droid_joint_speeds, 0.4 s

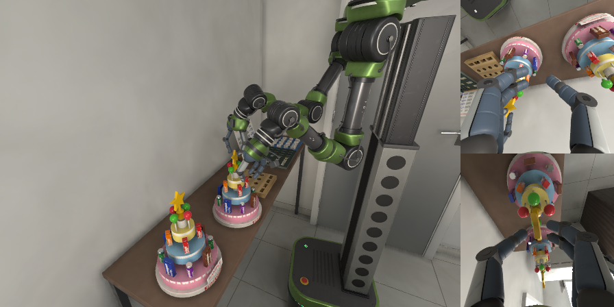R joints -53 35 81 150 86 64, 507 274 1138, 4 24 -97, -98 22 1, 31, tips 0 -24 145, 12 23 147, -12 24 147. L joints 43 -4 134 5 -86 -156, 402 442 1131, 29 -19 -94, 54 84 0, 27, tips 0 23 145, 12 -22 147, -12 -21 147. Torso joints 785. Base. Camera 230 1056 1514, 32 -85 -42, -94 -34 -5

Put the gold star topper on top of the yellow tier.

[-0.14, -0.02, 0.27, -0.07, 0.27, -0.02, 0.66, 0.000, 0.000, 0.000, 0.000, 0.000, 0.000, 0.000, 0.000, 0.000, 0.00, 0.00, 0.00, 0.00, 0.00, 0.00, 0.78, 0.000, 0.000, 0.000, 0.000, 0.000, 0.000, 0.000, 0.000, 0.000, 0.000, 0.000, 0.000, 0.000]
